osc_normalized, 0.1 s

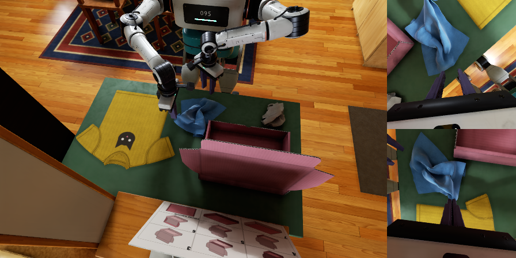R 575 -55 92, 0 0 -100, 100 0 0, 2. L 395 59 81, -1 -1 -100, -57 -82 1, 40. Base. Camera 1058 180 903, -46 -15 -87, -22 97 -5

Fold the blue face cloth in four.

[0.010, 0.005, -0.026, 0.000, 0.000, 0.000, 1.00, 0.010, 0.006, 0.001, 0.001, 0.000, -0.040, 0.38, 0.000, 0.000, 0.000]
